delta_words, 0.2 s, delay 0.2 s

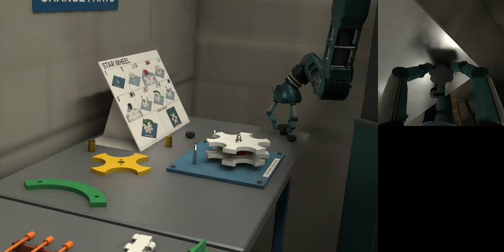R 369 455 1732, 0 100 -1, 99 0 -16, 44, tips 0 -29 151, 26 15 151, -27 16 152. Base. Camera 485, 1 26 97, 100 -5 0

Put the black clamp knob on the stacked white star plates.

R left 1 up 12 near 2 tipaway 0 close 15t500532483i462478475m539478473 B500500500
